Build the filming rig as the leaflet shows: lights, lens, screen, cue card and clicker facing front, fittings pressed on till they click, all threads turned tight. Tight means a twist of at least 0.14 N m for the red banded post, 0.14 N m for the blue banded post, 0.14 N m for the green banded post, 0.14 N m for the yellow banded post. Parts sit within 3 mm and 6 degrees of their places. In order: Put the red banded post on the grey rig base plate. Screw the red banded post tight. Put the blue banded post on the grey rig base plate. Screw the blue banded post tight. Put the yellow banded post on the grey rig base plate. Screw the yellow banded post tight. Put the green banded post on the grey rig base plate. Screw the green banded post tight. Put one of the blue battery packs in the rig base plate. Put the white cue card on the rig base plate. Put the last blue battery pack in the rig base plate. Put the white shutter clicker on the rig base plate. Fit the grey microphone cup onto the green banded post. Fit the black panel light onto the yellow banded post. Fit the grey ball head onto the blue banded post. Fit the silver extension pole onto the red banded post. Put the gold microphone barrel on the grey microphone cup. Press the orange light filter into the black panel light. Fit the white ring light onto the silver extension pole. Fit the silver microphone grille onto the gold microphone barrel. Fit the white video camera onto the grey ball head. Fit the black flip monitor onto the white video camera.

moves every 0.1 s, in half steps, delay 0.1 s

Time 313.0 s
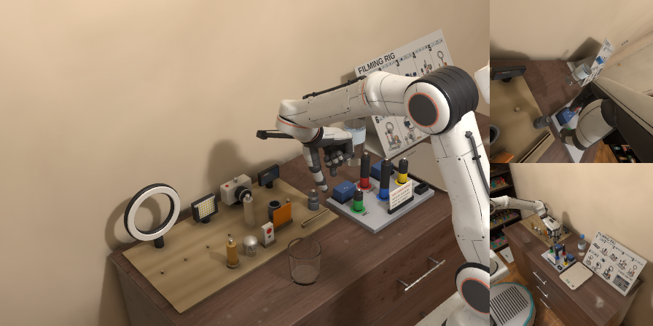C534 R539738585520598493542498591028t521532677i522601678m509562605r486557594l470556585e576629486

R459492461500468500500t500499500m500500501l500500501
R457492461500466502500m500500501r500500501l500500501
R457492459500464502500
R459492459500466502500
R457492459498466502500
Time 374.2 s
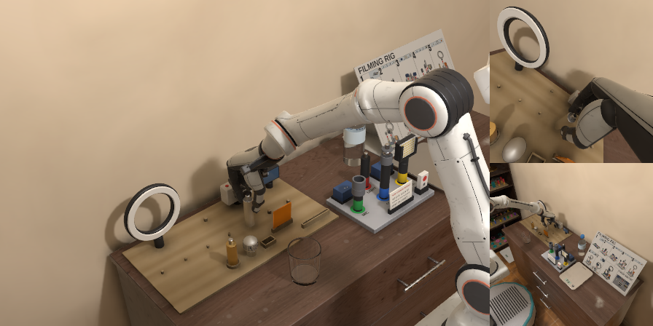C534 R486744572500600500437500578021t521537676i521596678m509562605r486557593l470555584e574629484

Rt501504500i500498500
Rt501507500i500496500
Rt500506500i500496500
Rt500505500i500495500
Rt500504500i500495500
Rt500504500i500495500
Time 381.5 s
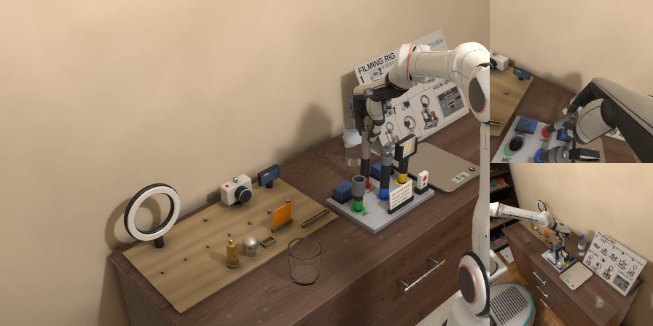C534 R569717604499600502460498592007t521548676i524588678m509564589r486561579l469559572e599622477

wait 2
R500524498
R500514498
R500504498
R500498498t503529489i503471489
R500496498t501510497i501490497
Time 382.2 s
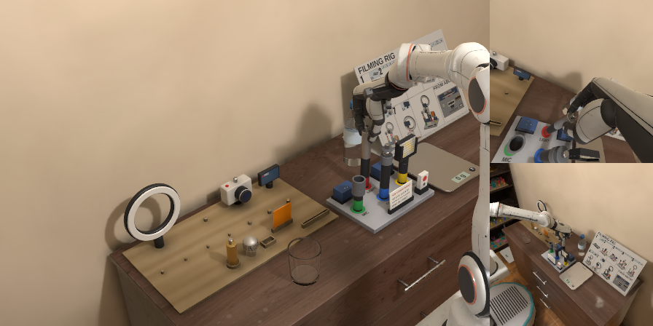C534 R569717604499600501460499592007t521548676i524588678m509564589r486561579l469559572e599622477

Rt501500500i501500500
Rt501499500i502501500
Rt500499500i500501500
Rt500499500i500502500
Rt500494500i500505500m500499502r500499502l500499502
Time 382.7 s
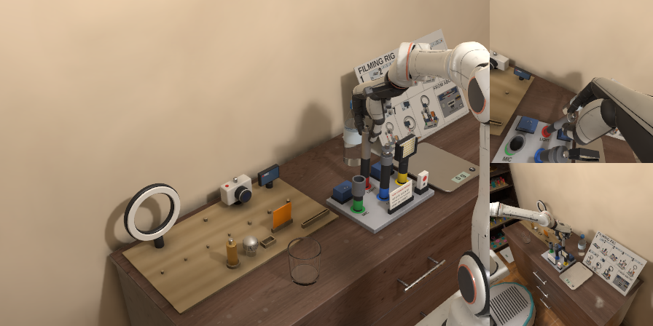C534 R569716604499600501460499592011t521545676i523590678m509564589r486561579l469559572e599622477

Rt500492500i499506500m500501505l500500504
Rt500494500i498504500m500497511r500497508l501497507
Ri498500500m500498511r500498506l501499504
Ri499499500m500498506l501498506
Rm500500503r500500503l501498504
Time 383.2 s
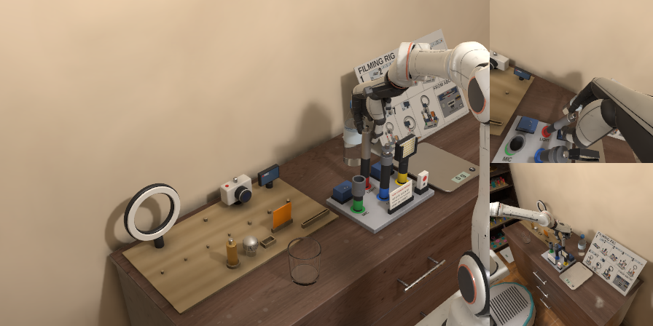C534 R569716604499600501460499592020t521537676i522596678m509561601r486558587l469557579e599622477

Rm500500503r500500503l501498504
Rr500500503l501500502
Rm500501503r500500503l501500502
R500496498r500500503
R500486498
R500470498r500499502
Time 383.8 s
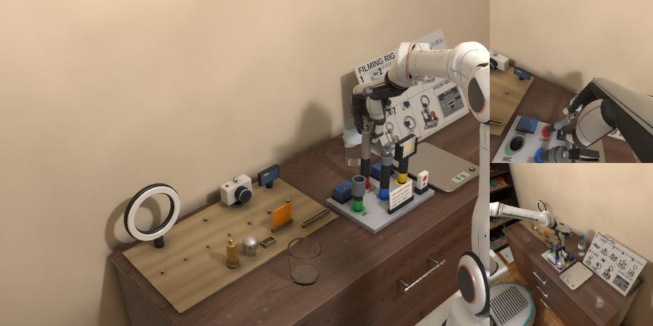C534 R569716604499600501460499592020t521537676i522596678m509562605r486558592l470555584e599622477

R502452498
R498442494
R481448483500498500500
R459462467
R436486449500496500500
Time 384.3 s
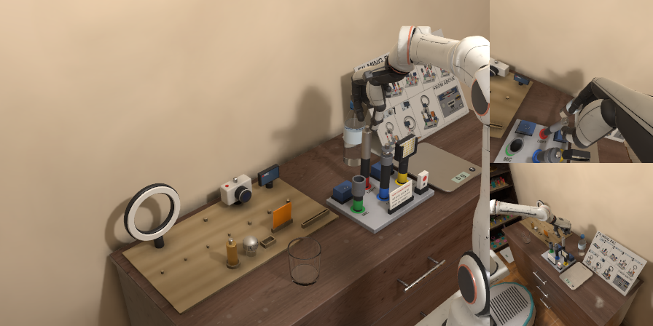C534 R567705603499600501459499591020t521537676i522596678m509562605r486557594l470555585e600621473

R421504436500492500500t501497500i500503500
R414518431498492500500t501496500i500504500
R414522431498492500500t500496500
R414524433500492500500
R417524434500494500500
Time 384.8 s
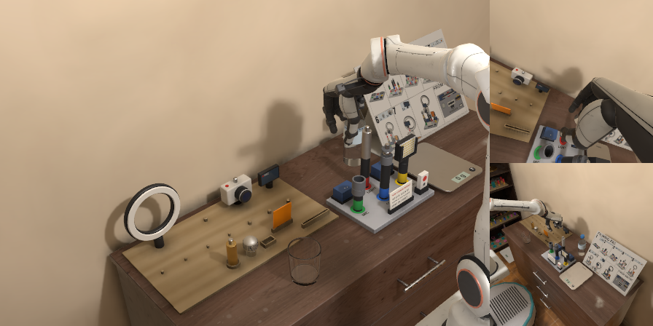C534 R546706587500600501454499589026t521534676i522599678m509562605r486557594l470555585e599620464

R414524433498494502500
R416524432498492502500
R416524432498492502500
R416524432498492502500
R416526432498492502500
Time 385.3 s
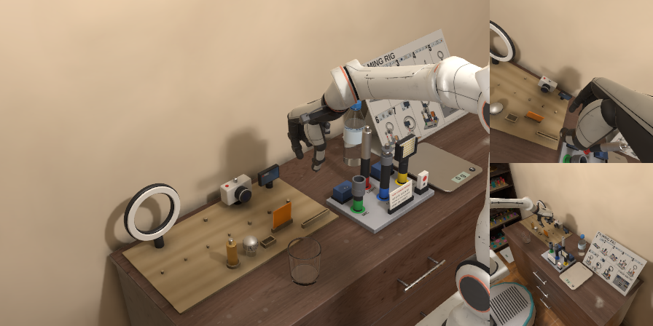C534 R523713570500600501449499586026t521533676i522600678m509562605r486557594l470555585e599620460

R414526433498494502500t500501500
R414524433500494500500
R416524432500492500500
R416524432498492502500
R419526436498494502500
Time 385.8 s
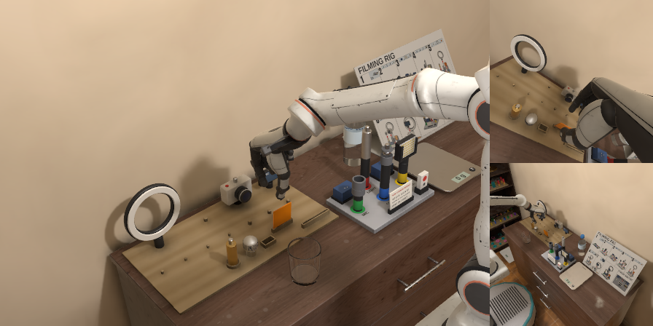C534 R499720552501600501443500582026t521534676i522600678m509562605r486557594l470555585e594620462

R417532436498494502500
R421538438498492502500
R438546449
R457550463498496502500
R478542482
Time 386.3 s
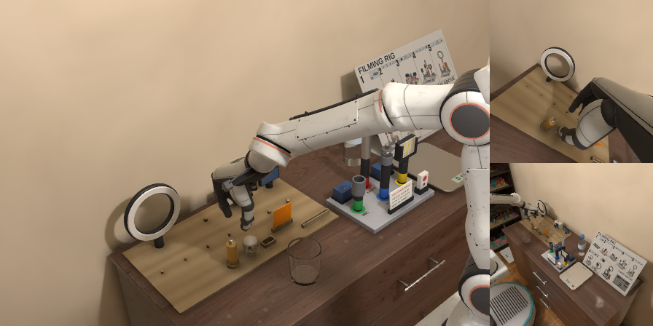C534 R478730536501600501439500579026t521534676i522600678m509562605r486557594l470555585e583622465

R496528494
R504514502
hold
hold
hold
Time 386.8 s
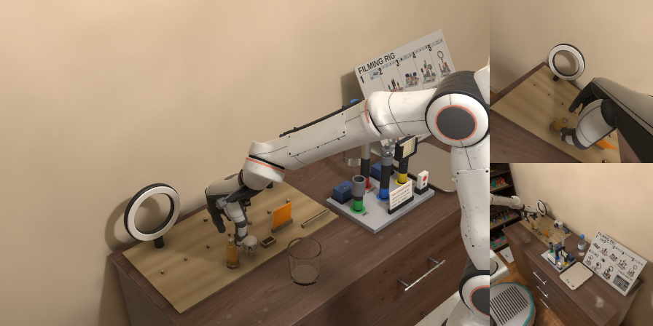C534 R475737533501600500438501578026t521534676i522600678m509562605r486557594l470555585e579623467

hold
hold
R504496502
hold
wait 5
R502510500i500499500
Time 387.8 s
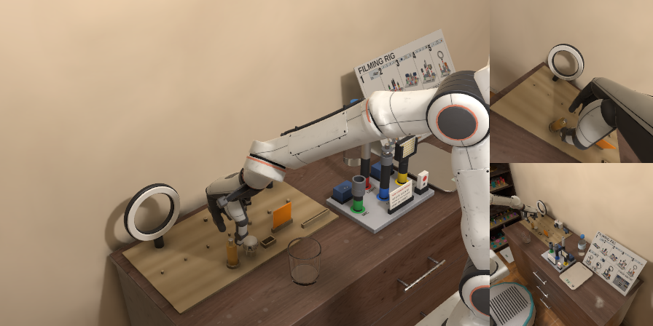C534 R475737533500600500438500578026t521534676i522600678m509562605r486557594l470555585e580623467

R502524500t500506499i500493499m500500499r500501499l500501499
R502536500t500502500i500498500m499500500r500501500l500501500
R502538500502500502500t500504499i500495499m500500499
R504536500t501511498i501489497m500500496r500500497l500500497
R502528498t500501500i500498500m500500501r500499500l500499500
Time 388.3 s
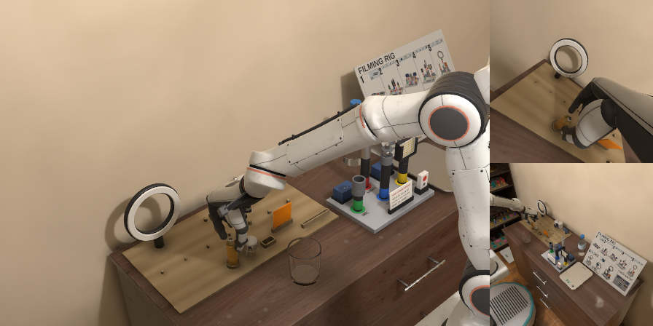C534 R475743534500600500438500578020t521537676i522596678m509562605r486558593l470556584e576624468

R502514500500500500500t500505499i500495499m500500499r500500498l500500498
Rt499493502i498507502m500500503r500500502l501500502
Ri499505501
Rt500498501i499502501
Rt500505500i500496500
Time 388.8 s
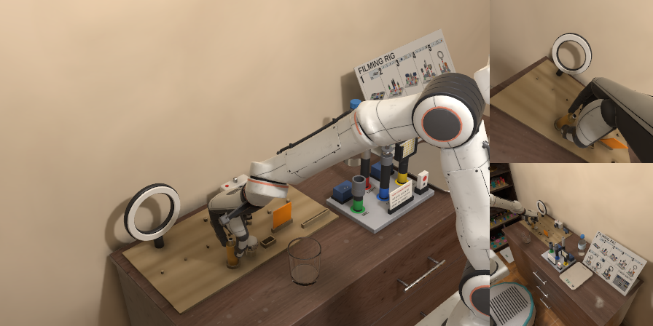C534 R475748534500600501438500578019t521538676i521595678m509562605r486557593l470556584e575625469

Rt500506500i500495500
Rt500505500i500495500
Rt500504500i500495500
Rt500504500i500495500
Rt500500499i500499500
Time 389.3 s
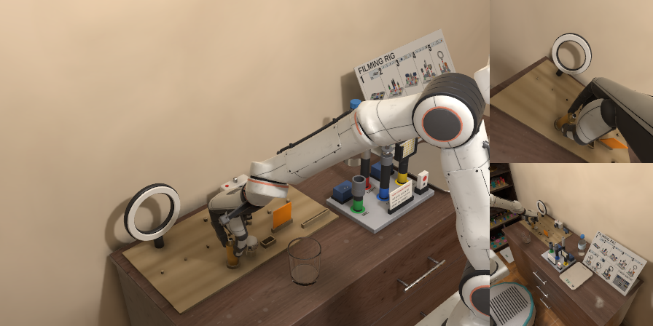C534 R475748534500600501438500578010t521544677i522589678m509562605r486557594l470556585e575625469

Rt501507498i501492498m500500498r500500498l500500499
Rt501516495i502485495m500499495r500500496l500500496
Rt502521494i503480493r500500496l501500496
Rm500500495r500500496l501501496
Rt502521494i503480493m500500495r500500496l501501496
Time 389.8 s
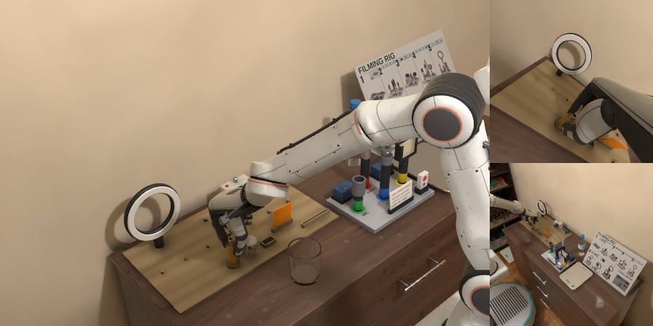C534 R475748534500600501438500578007t521545676i522587678m509561601r486557590l470556581e575625469

Rr499500496
Rm500500496r499501496l500501497
Rm500500496r500501496l500501497
R502494500
R502484500m500500496r500501496l500501497
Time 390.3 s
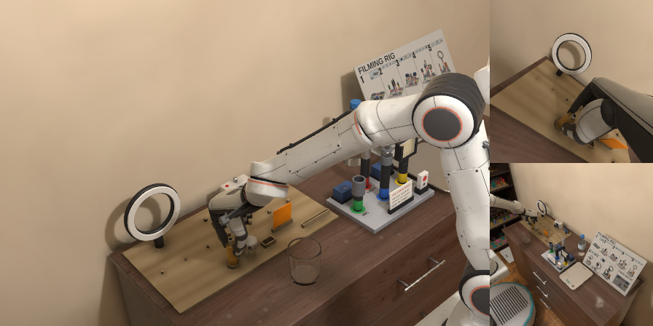C534 R475748534500600501438500578007t522546676i522587678m509562595r486558584l470558576e575625469

R504470500
R508452501m500501497r499502498l500501498
R517436507
R538424519500502500500m500502498r499502499l500501499
R561426531500506500500
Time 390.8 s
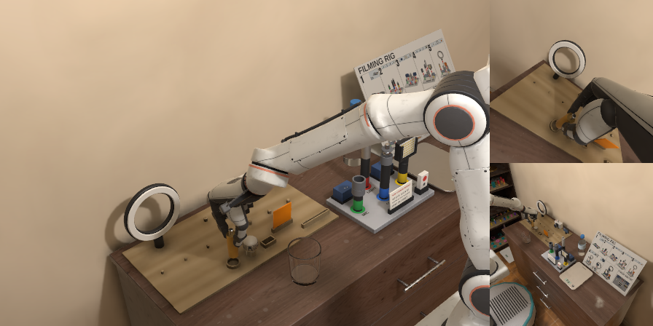C534 R476738534500600501438499578008t522546676i522587678m510563590r486559580l469559573e580623467

R578440542498508500500
R586454547498508500500
R590466549500508498500
R594472551500508498500
R598478552500508498500
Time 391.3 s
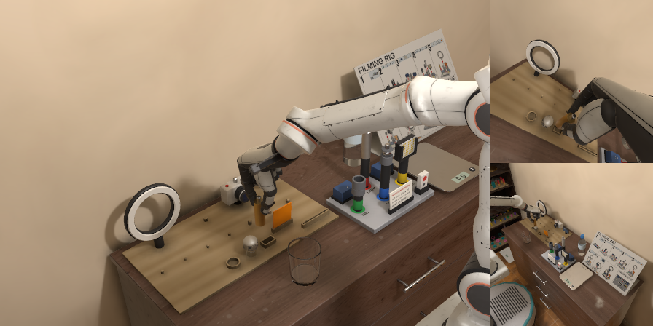C534 R496723545499600500443499582008t522546676i522587678m510564589r485560580l469560572e595620461

R596482553500508498500
R596484551500508498500
R596484551500510498500
R598486552502510498500
R596486553502508498500
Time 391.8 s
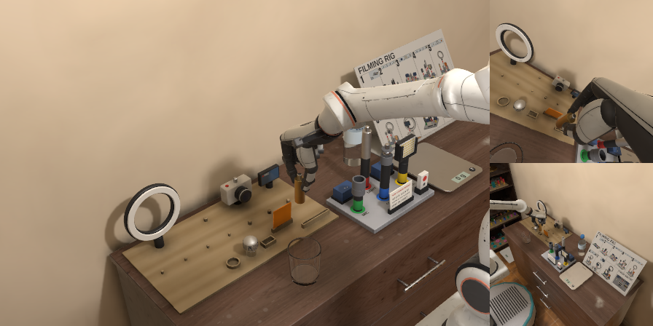C534 R522718558499600500449500586008t522546676i522587678m510564589r485560580l469560572e602619454

R596484553500508498500
R596484553500510498500
R594486553502510496500
R592488549502508496500
R575498540500506498500
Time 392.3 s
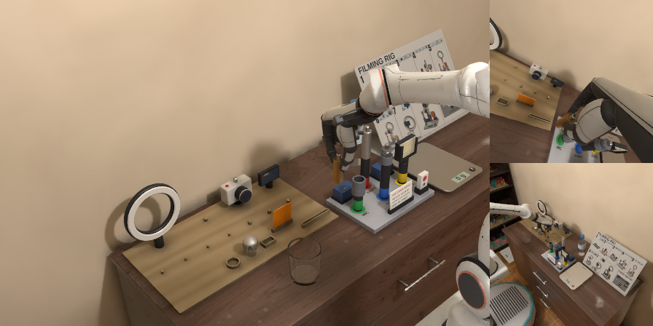C534 R548715572499600500456500590008t522546676i522587678m510564589r485560580l469560572e603619452

R557508530500506498500
R529518516
R510520505
R500514500
hold
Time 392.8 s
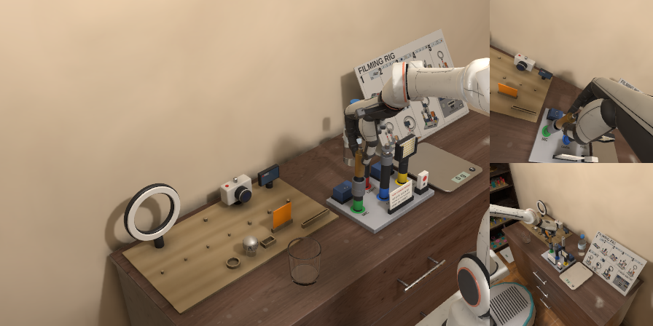C534 R560717579500600499460500592008t522546676i522587678m510564589r485560580l469560572e602619456

hold
hold
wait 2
R500500498
hold
hold
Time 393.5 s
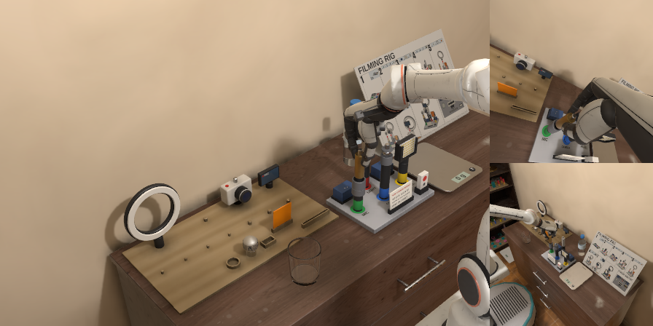C534 R560718579500600500460500592008t522546676i522587678m510564589r485560580l469560572e602619456

R500498498
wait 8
R500500500
R502504500
R502508500
R502510500
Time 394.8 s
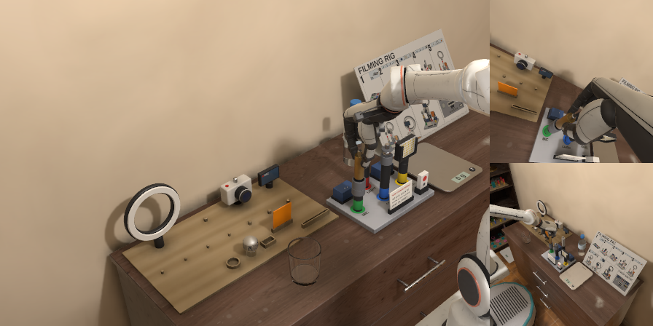C534 R560719579500600500460500592008t522546676i522587678m510564589r485560580l469560572e602619456

R500510500
R500510500
R500510500
R502510500
R502510500
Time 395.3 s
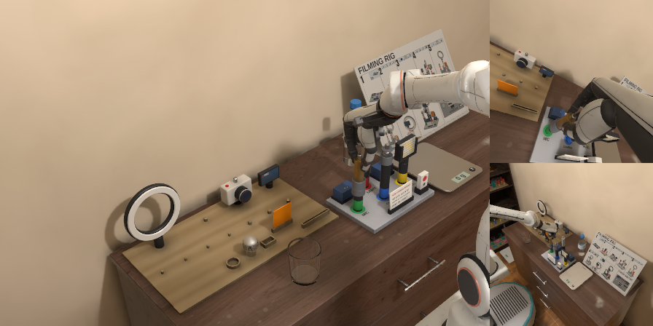C534 R560722579500600500460500592008t522546676i522587678m510564589r485560580l469560572e602619457

R502510498
R500510498
R500510500
R500510500
R502508498
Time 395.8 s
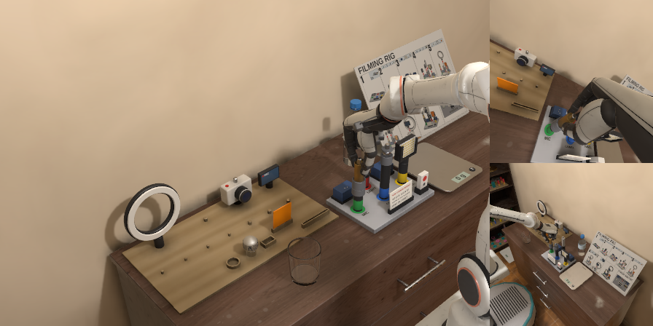C534 R560725579500600500460500592008t522546676i522587678m510564589r485560580l469560572e601619459

R502508498
R500506500
R500504500
R502498498
R502498498
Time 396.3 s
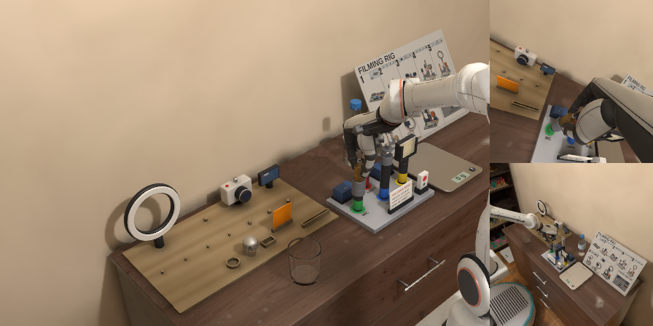C534 R560727579500600500460500592008t522546676i522586678m510564589r485560580l469560572e601620459

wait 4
R500500500t501514496i502487496
Rt500503499i500497499
Rt500499500i500501500
Rt500499500i500501500
Rt500498500i500502500
Rt500498500i500502500
Rt500494500i499506500m500500503r500499502l500499502
Rt500495500m500495506r501496505l501497507
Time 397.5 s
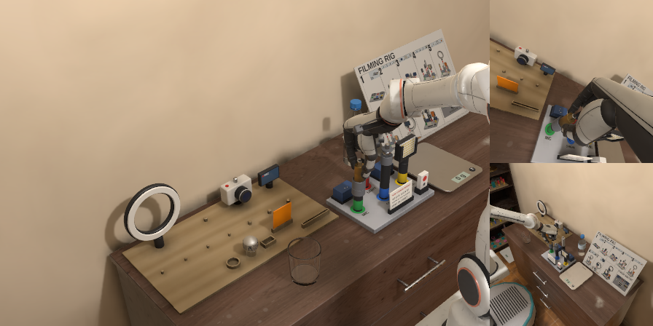C534 R560727579500600500460500592013t521542676i522590678m510564589r485560580l469560572e601620459

Rt500497500m499499508r500498508l501498505
Ri500501500m499497507r500499505l501498507
Rm499501510r500500503l500500504
Rr500500503
Rr500500503l501500502
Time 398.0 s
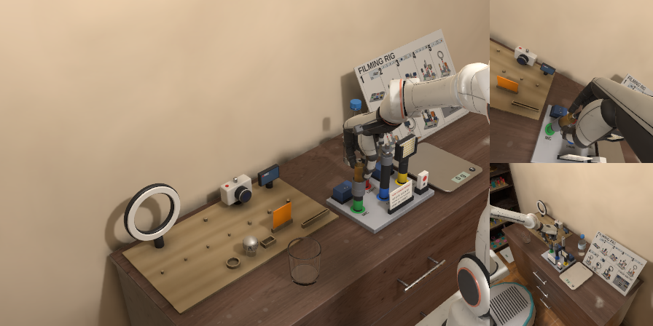C534 R560727579500600500460500592019t521538676i521596678m509560599r486557587l469556581e601620459

Rm500501502r500500503l501500502
Rr500500503
R500494498m500501501r500500503l500499501
R500484498
R500468500l501499501
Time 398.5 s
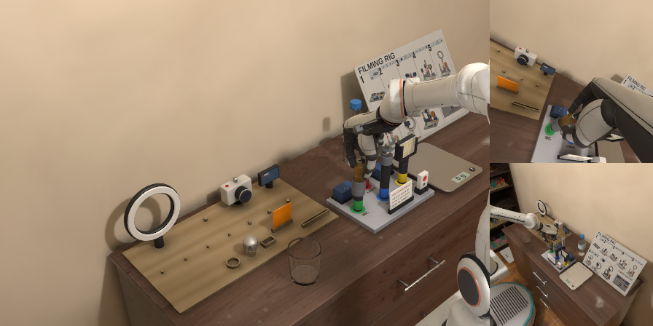C534 R560726579500600500460500592019t521538676i521596678m509562605r486557593l469556584e601620459

R502450500m500500501r500500501
R496444496
R477454492502496498500
R451472486506492498500
R426496478510490495500
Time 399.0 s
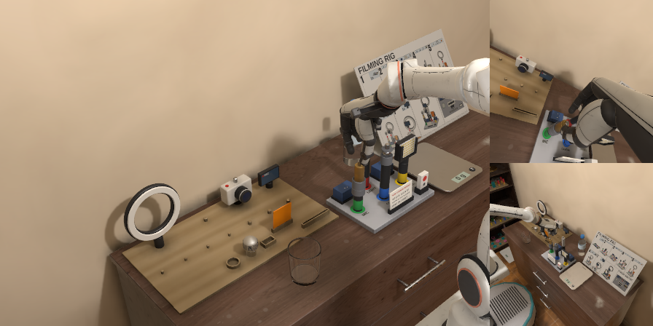C534 R556714578501600502458499591019t521538676i521596678m509562605r486557594l470555584e602619455

R409518471511486493500t500496500i500503500
R399530470511484493500
R401536472512486495500i500503500
R401540470512486497500
R401542468512486499500
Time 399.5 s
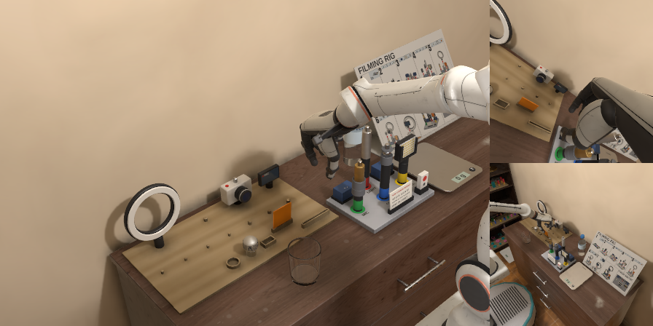C534 R532720572507599512447493585025t521534676i522599678m509562606r486557594l470555584e601619457

R407544471512486499500
R418548474512488499500
R434556479508490499500
R455556484506492500500
R477546492
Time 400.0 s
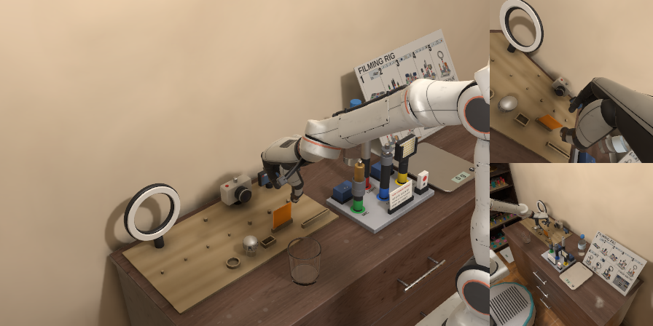C534 R510733566508597522438488577025t521534676i522599678m509562606r486557594l470555584e592621465

R494530496
R504512500
hold
hold
hold
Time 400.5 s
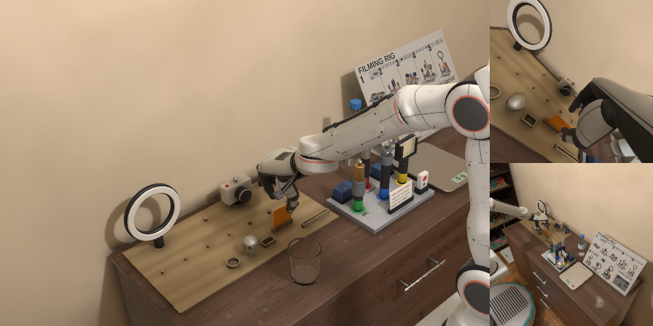C534 R508739565508597524437486577025t521534676i522599678m509562606r486557594l470555584e588622468

hold
hold
R504498502
hold
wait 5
R502510502t500506500i499494500
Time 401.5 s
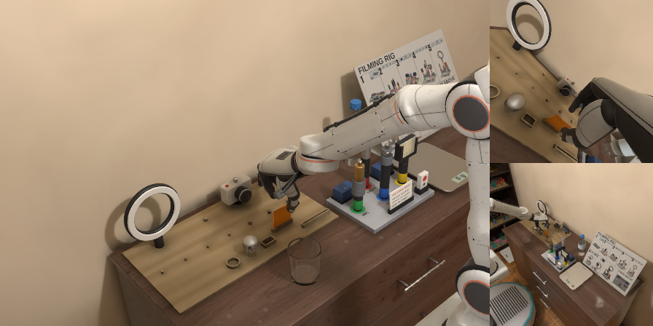C534 R508739565508597523437486577025t521534676i522599678m509562606r486557594l470555584e588622468

R502522502t500512500i500488500
R504528500t500512500i500487500
R502522498t500503500i500496499
R502514498t501511497i502488496m500500497r500500497l500500498
Rt500502500i500498500m499500500r499500500l500500501
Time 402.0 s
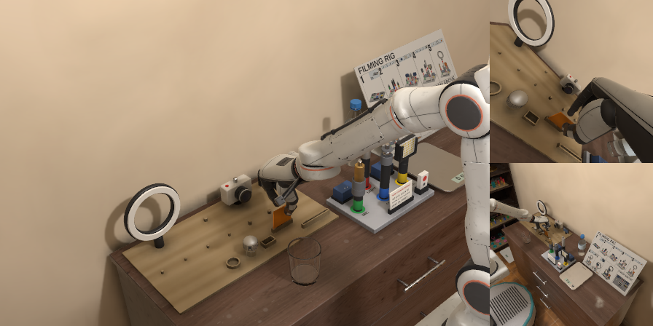C534 R508744566508597523437487577008t521545677i522587678m509562606r486557594l470555584e586622470

R502498500t501506499i501493499m500500499r500500499l500500499
Rt500496502i499505502m500500502r500500502l500500501
Rt500501501i500499501m500500501r500500501
Rt500502501i500499501
Rt500505500
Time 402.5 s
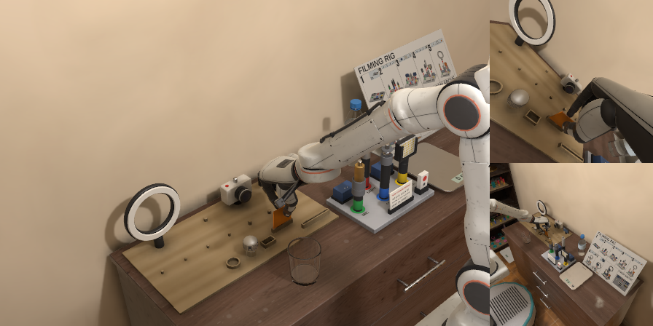C534 R508745566508597523437486577003t522548677i522584678m509562606r486557594l469555584e586622471

Rt500505500i501495500
Rt499505500i500496500
Rt499505500i500495500
Rt500505500i501495500
Rt501505498i501495498m500500499r500500499
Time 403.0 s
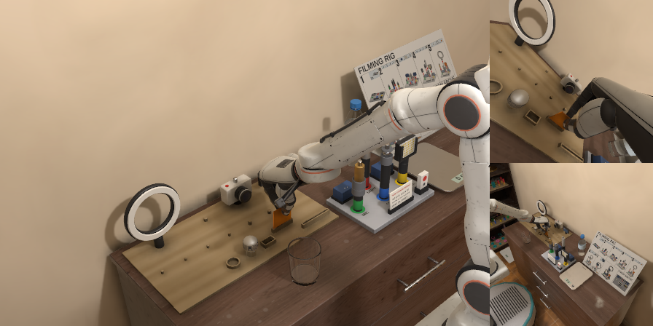C534 R508745566508597523437486577000t521555677i523578679m509562606r486557594l469556585e586622471

Rt502515494i503485493m500500496r500501496l501501497
Rt503524490i504476489m500499495r500500496l501501496
Rt503526489i505474488m500500495r500500496
Rm500500495r500500496l501501496
Rt503524490i505475489m501500496r500500496
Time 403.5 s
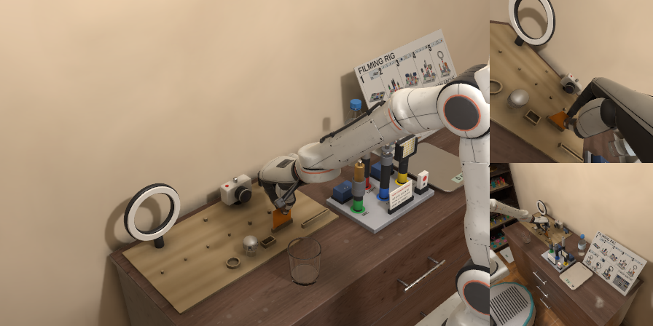C534 R508745566508597523437486577000t522558676i523576678m509561601r486557590l470556581e586622471

Rm501500496r500501496l501501497
Rm500500496r500501496l500501497
Rm500500496r500501496l500501497
R502496500m500500496r500501496l500501497
R502486500m500501496l500501497
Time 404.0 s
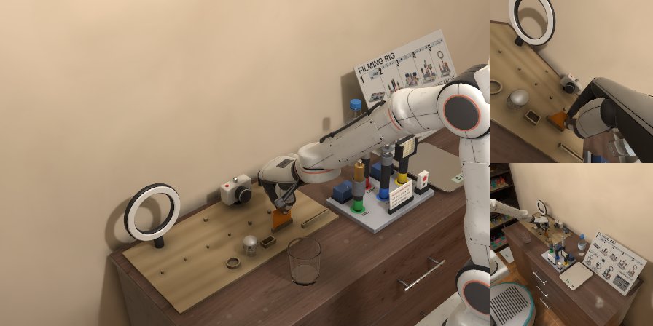C534 R508745566508597523437486577000t522558676i523576678m509562594r486558584l470558576e586622471

R504470500r499502498
R512450503
R525436510m500501498r499502498
R546428520500500498500
R566430529
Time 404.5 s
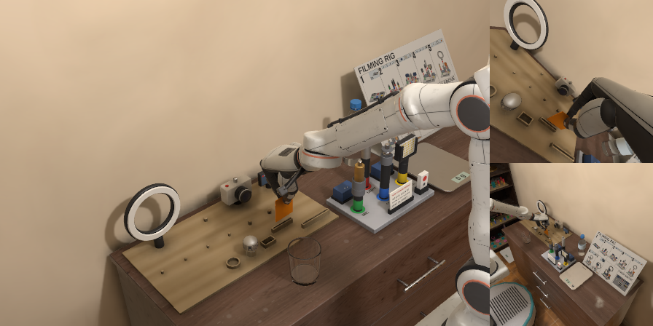C534 R511735567508597524437486577000t521558676i523576678m509563590r485560580l469559573e591621466

R579432534500500496500
R585438537500502496500
R587440539500502496500
R587444539500502494500
R589442539502502494500
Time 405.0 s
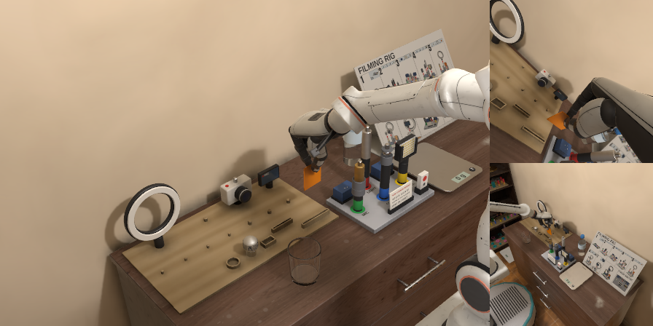C534 R531718576510597524438487577000t521558676i523576678m509564589r485561580l469559572e601619457

R591444539
R593446539500502496500
R593448539500502494500
R596452541
R596460541502500494500
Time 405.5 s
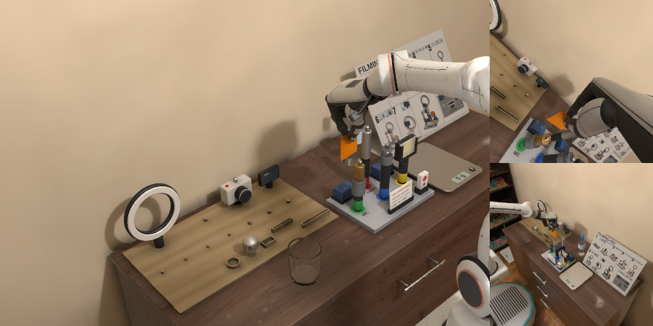C534 R556703586513596524438489578000t521558676i523576678m509564589r485561580l469559572e603619452

R598468544501498492500
R598474548
R598490548500498494500
R600506546502496494500
R579524534502498494500
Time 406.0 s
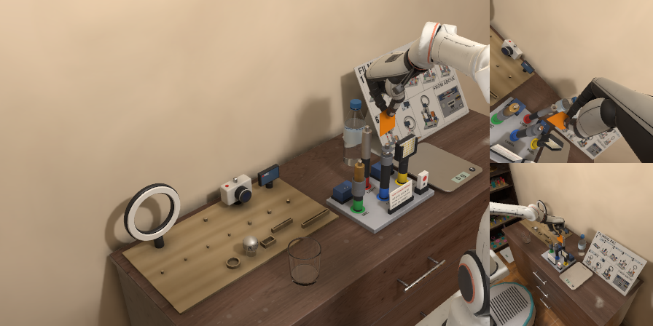C534 R583695598516596524437491577000t521558676i523576678m509564589r485561580l469559572e602619458

R560538523
R531540512502500496500
R512532501
R500514498
hold
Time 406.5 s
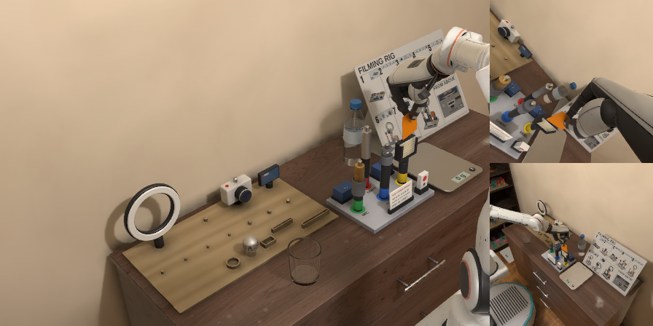C534 R597703604518595525435492576000t521558676i524576678m509564589r485561580l469559572e603620465

hold
hold
hold
hold
R498500496
hold
